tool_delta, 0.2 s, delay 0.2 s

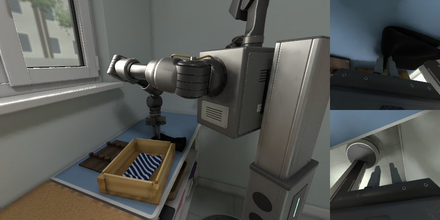R 316 274 1020, 13 99 -6, 46 0 89, 26. L -56 413 810, 5 97 -24, 96 -12 -27, 11. Base. Camera 456, -1 29 96, 100 2 0

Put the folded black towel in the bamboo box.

R499500500500500500500 L471531404502497470495 B500500500
